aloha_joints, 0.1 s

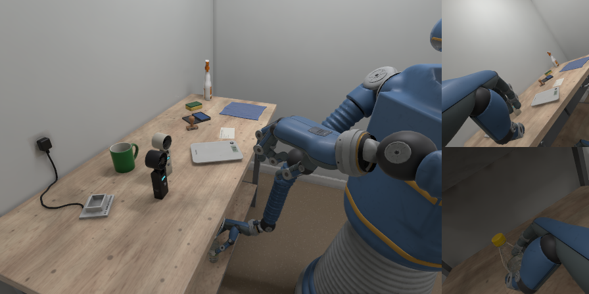R joints 46 1 5 36 6 58 68, 717 -277 361, 74 46 -49, 52 -85 0, 50, tips 27 35 198, 36 110 199, 7 112 199, -22 107 193. L joints 109 63 79 129 74 22 -153, 582 73 1115, 30 -43 -85, -48 70 -52, 40, tips 26 -42 198, 42 -108 199, 11 -108 200, -18 -65 106. Torso joints 220. Camera 798 615 1486, -11 -86 -50, -99 12 1
[1.897, 1.092, 1.375, 2.258, 1.297, 0.389, -2.666, 0.26, 0.026, -0.042, 0.198, 0.042, -0.108, 0.199, 0.011, -0.108, 0.200, -0.018, -0.065, 0.106, 0.799, 0.026, 0.084, 0.628, 0.109, 1.013, 1.183, 0.33, 0.027, 0.035, 0.198, 0.036, 0.110, 0.199, 0.007, 0.112, 0.199, -0.022, 0.107, 0.193, 0.220]

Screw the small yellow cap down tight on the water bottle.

[1.896, 1.092, 1.375, 2.258, 1.296, 0.389, -2.665, 0.26, 0.027, -0.042, 0.198, 0.042, -0.108, 0.199, 0.011, -0.109, 0.199, -0.018, -0.064, 0.106, 0.788, 0.025, 0.086, 0.606, 0.113, 1.002, 1.178, 0.23, 0.027, 0.054, 0.194, 0.036, 0.099, 0.196, 0.007, 0.107, 0.198, -0.021, 0.105, 0.193, 0.220]
